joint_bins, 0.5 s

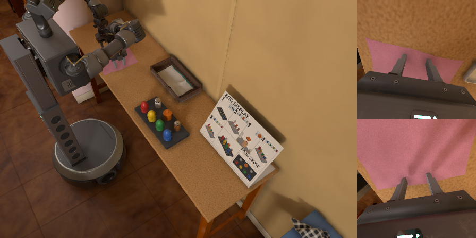R joints 97 -5 -116 103 -63 1 114, 415 7 20, 0 0 -100, 99 -12 0, 50. L joints 97 29 -119 118 -65 -6 -102, 440 213 20, 0 0 -100, 99 -13 0, 49. Torso joints 716. Camera -222 -1382 1486, 37 44 -82, 78 -63 1

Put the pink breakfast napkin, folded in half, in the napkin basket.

127 127 127 127 128 127 127 115 127 128 128 128 128 127 128 114 128
